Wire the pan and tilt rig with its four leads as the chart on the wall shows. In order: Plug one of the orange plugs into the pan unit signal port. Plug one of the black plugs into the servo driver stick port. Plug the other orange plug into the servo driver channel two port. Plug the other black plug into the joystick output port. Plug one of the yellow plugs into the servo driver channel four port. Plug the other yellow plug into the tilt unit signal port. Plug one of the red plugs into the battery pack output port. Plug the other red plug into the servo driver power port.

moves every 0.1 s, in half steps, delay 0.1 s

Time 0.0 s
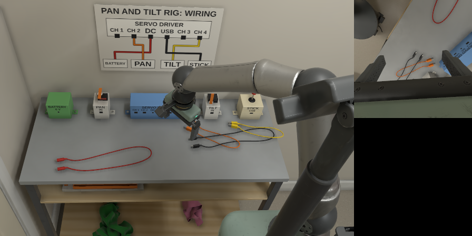C548 R510724443500599511428492569110e574625387

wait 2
R501500502 B500500501
R504500505 B500500502
R504500505500502500500 B500500503
R507500505 B500500505
R508500507500502500500 B500500506
R509500508500504500500 B500500506
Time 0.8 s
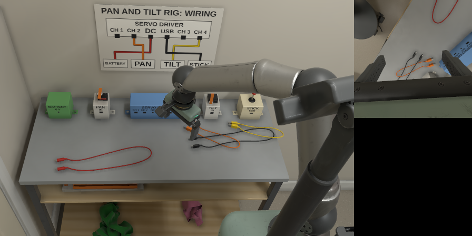C548 R510724443500599511428492569110e574625387

R509500511500504500500 B500500507
R510500510 B500500509
R511500511500504500500 B500500510
R513500513 B500500510
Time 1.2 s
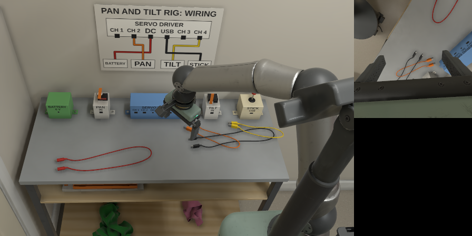C548 R510724443500599511428492569110e574625387

R514500514500504500500 B500500511
R515500516500506500500 B500500512
R516500518500506500500 B500500513
R519500518500506500500 B500500514
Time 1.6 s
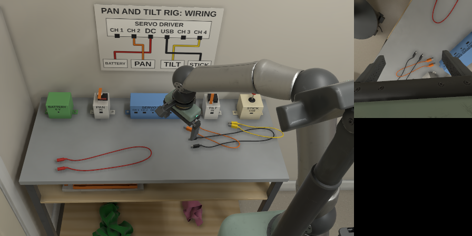C548 R510724443500599511428492569110e574625387

R519500518500506500500 B500500515
R520500519500506500500 B500500516
R520500522500506500500 B500500517
R523500523500508500500 B500500518
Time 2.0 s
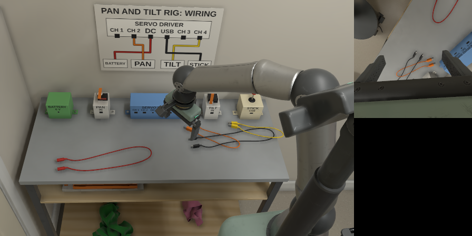C548 R511724443500599511428492569110e574625386

R523500523500508500500 B500500518
R524500524500508500500 B500500519
R524500524500508500500 B500500519
R525500526500508500500 B500500520
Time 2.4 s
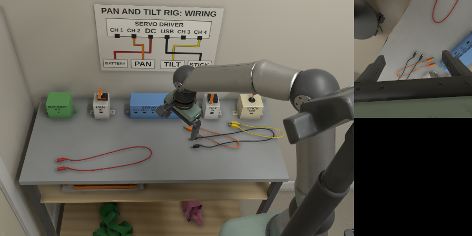C548 R511724443500599511428492569110e573624386

R525500526500508500500 B500500521
R527500527500508500500 B500500522
R527500527500510500500 B500500522
R527500527500510500500 B500500522
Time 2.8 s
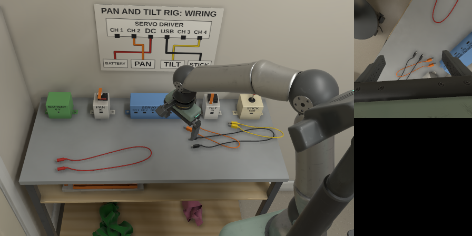C548 R511724443500599511428492569110e572624385

R530500528502508499500 B500500522
R531500529502508499500 B500500523
R529500530500510500500 B500500524
R529500530500510500500 B500500524
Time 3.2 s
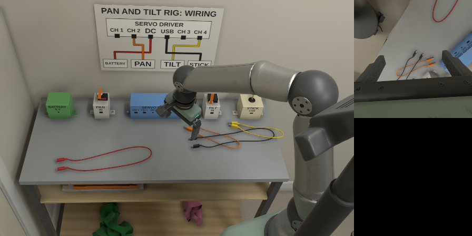C548 R511724444500599511428492569110e572624384

R531500529500510500500 B500500524
R531500529500510500500 B500500524
R531500529500510500500 B500500524
R531500529500510500500 B500500524
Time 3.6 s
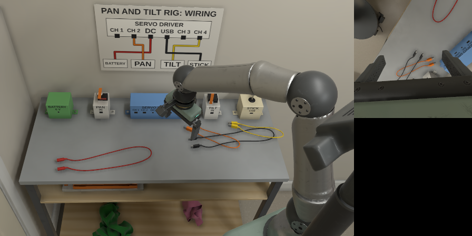C548 R511724444500599511428492569110e571624384

R532500531500510500500 B500500524
R532500531500510500500 B500500524
R532500531500510500500 B500500524
R531500529500510500500 B500500525
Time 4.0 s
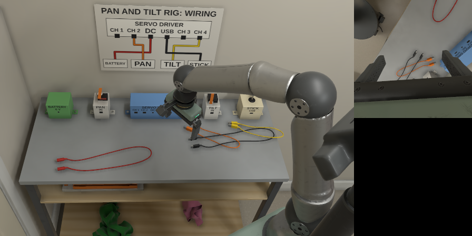C548 R511724444500599511429492570110e570624383

R529500530500510500500 B500500525
R529500530500510500500 B500500524
R531500529500510500500 B500500523
R530500528500508500500 B500500523
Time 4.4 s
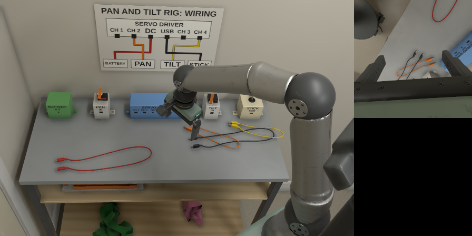C548 R511724444500599511429492570110e570624382

R530500528500508500500 B500500523
R530500528500510500500 B500500523
R528500529500510500500 B500500523
R528500529502508499500 B500500522
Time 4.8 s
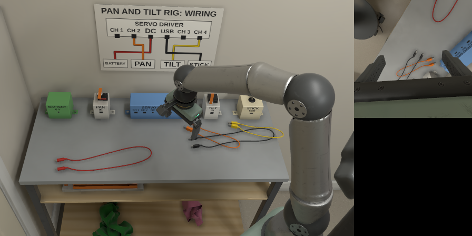C548 R511724444499599511429492570110e569624382

R527500527502508499500 B500500521
R527500525500508500500 B500500521
R527500525500508500500 B500500520
R524500524500508500500 B500500519
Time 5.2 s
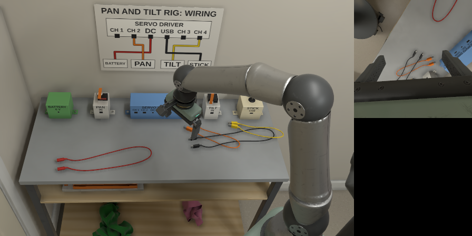C548 R511724444500599511428492569110e568624381

R523500523500508500500 B500500519
R523500523500508500500 B500500519
R522500521500508500500 B500500518
R522500521500506500500 B500500517
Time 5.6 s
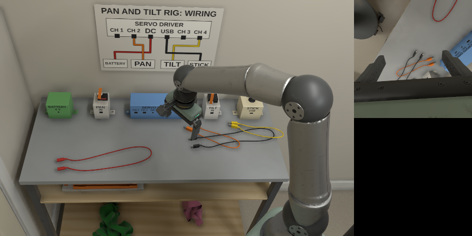C548 R511724444500599511429492570110e568624380

R520500519500506500500 B500500516
R519500518500506500500 B500500515
R518500519500506500500 B500500514
R516500518500506500500 B500500513
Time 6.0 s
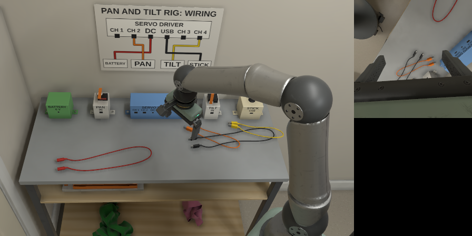C548 R511724444500599511428492569110e567624380

R515500516500506500500 B500500513
R514500514500504500500 B500500512
R513500513500504500500 B500500511
R513500513500504500500 B500500509
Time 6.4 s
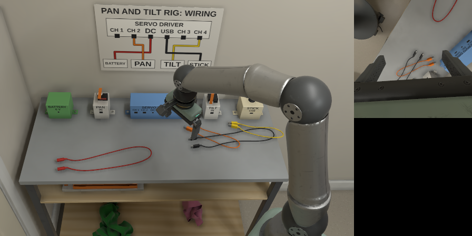C548 R511724444500599511429492570110e567624379

R511500511500504500500e496500498 B500500508
R510500510 B500500508
R508500507500502500500 B500500507
R508500507 B500500506
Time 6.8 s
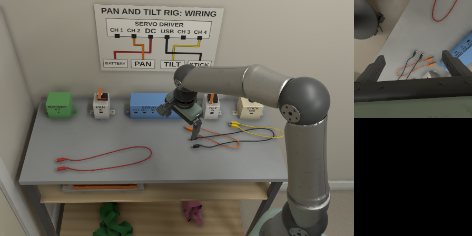C548 R511724444500599511428492569110e566624378

R505500506500502500500 B500500504
R504500505 B500500503
B500500503
R503500500500502500500
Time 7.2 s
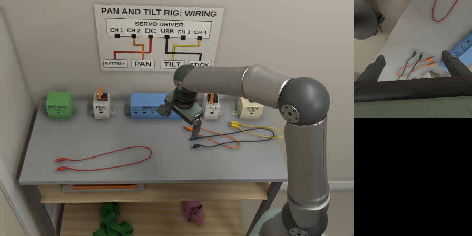C548 R511724444500599511429492569110e566624378

hold
hold
hold
hold
R500504500
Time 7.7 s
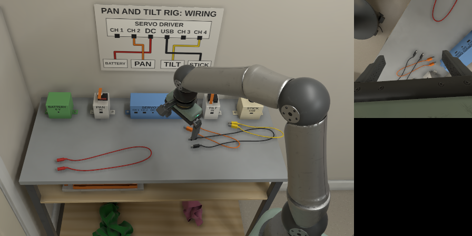C548 R511724444500599511429492570110e566624378

R500514500e500514500
R500526500e502528499
R500534500e502536499
R500540500e498540501
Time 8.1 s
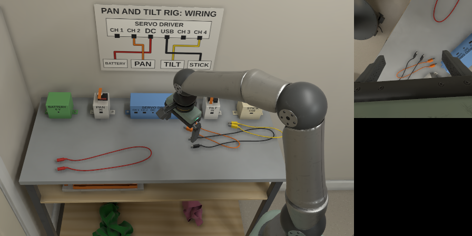C548 R511728444500599511429492570110e566627378

R500550500e497542502
R500550500e497542502
R500542500e498540501
R500538500e500540500
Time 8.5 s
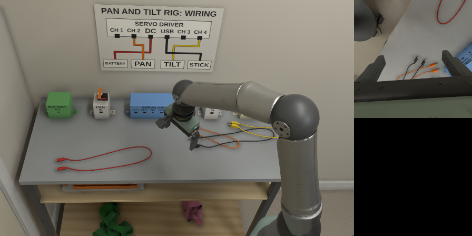C548 R511739444500599511429492570110e565636379

R500540500e500540500
R500538500e500540500
R500538500e500540500
R500540500e500540500
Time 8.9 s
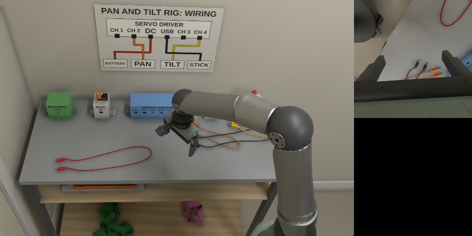C548 R511748444500599511429492570110e565645379

R500538500e500540500
R500538500e500540500
R500538500e500540500
R500542500e498540501
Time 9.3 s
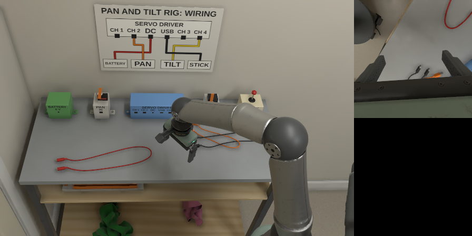C548 R511756444500599511429492570110e565654378

R500540500e500540500
R500540500e500540500
R500538500e500540500
R500538500e500540500
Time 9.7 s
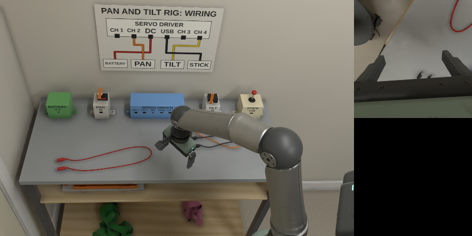C548 R511766444500599511429492570110e565663378

R500534500e503540500
R500524500e506536498
R500512500e503522498
hold
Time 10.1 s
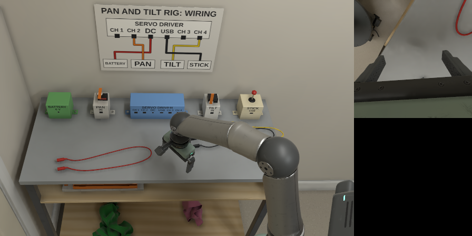C548 R511772444500599511429492570110e566672378

hold
R505500509495512504460
R509496521491524507460
R517492538486536514460
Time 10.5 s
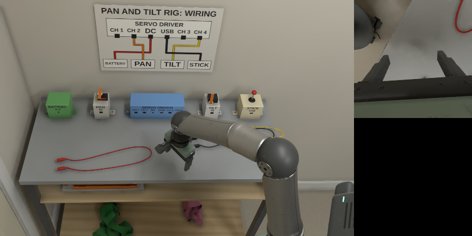C548 R512772445498600509434492575077e566673378

R522490551485546520460
R527492560485550522470
R526492561486552524500
R528494565489552524500
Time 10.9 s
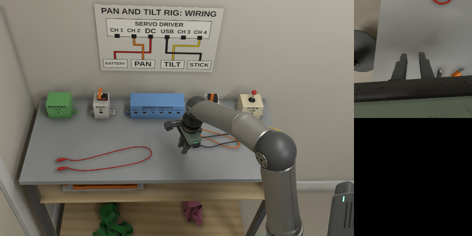C548 R517770457485599500465495593022e566674384

R526494566491550525500
R525498567495550527500
R526498569498550527500
R526500566500550526500
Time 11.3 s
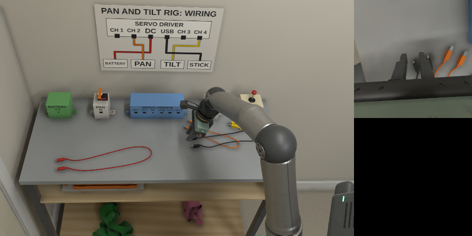C548 R523768472466594504505497600022e568675391

R525506564503550526500
R521512555506546523500
R518514545505538519500
R511518530506528513500
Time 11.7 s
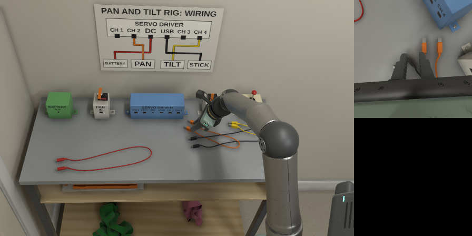C548 R528770485454586521540499591022e571676395

R506518518503518508500
R502510506502508503500
hold
hold
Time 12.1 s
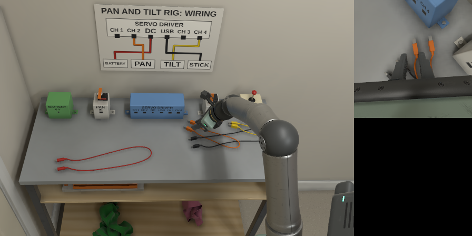C548 R530773488452583529551500586022e571676396

hold
R486502508516496498500
R474504515530492496500
R477506516535490496500
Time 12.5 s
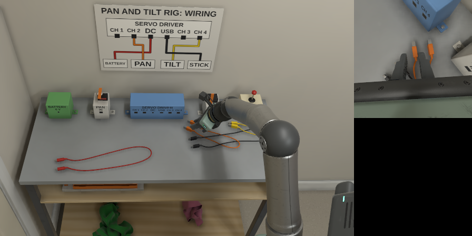C548 R527773490452581534549492587022e571676396

R486508514536488494500
R489514509532490495500e509500505
R494518505528490496500e503502508
R497516505523492497500e498504507
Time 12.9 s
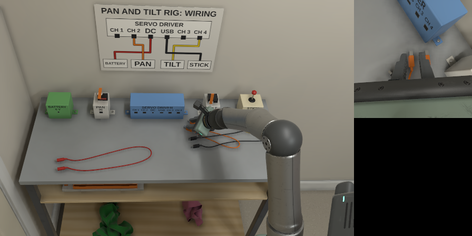C548 R524776492452572550541469586022e573676396

R500508503
hold
hold
hold
R500490500490500503500
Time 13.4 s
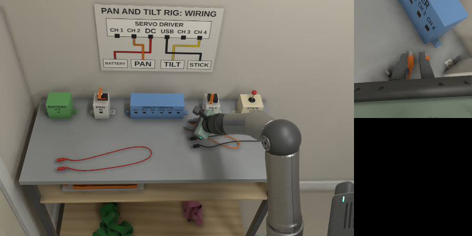C548 R524777493451569554539462584022e573676397

R503480500475500507500
R507476502460502511500
R510478500453502512500
R510486497461502508500
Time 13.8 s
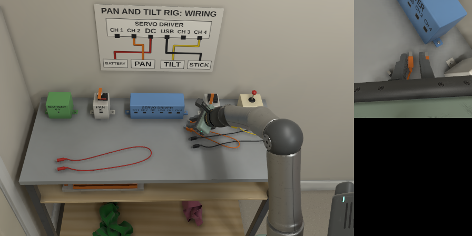C548 R524774493447574542541479589022e574677398

R506494498474502505500
R502498499487500503500
hold
hold
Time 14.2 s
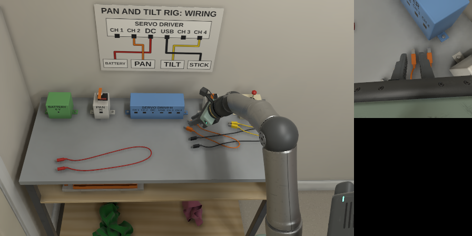C548 R526771492444579526542500591022e572678401

hold
R496506498513500494500
R493510495527500489500e495488471
R495512494533500487500
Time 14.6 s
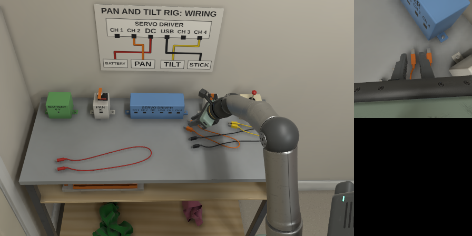C548 R525772492446579531542493591022e572678400

R499514498532502485500
R501518502532502485500
R501520502530500486500
R503514500518500491500
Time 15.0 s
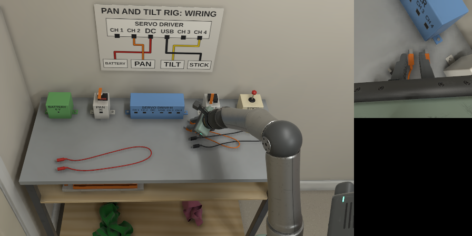C548 R525776492455574550540466585022e573676395

R502506499505500496500
hold
hold
R498490501490500503500
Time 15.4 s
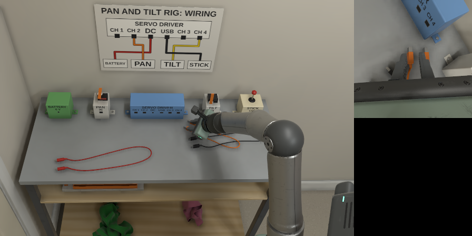C548 R526777492457573554539461584022e574676396

R498482501478502507500
R502480503463502511500
R504482502452502513500
R506488501459502509500
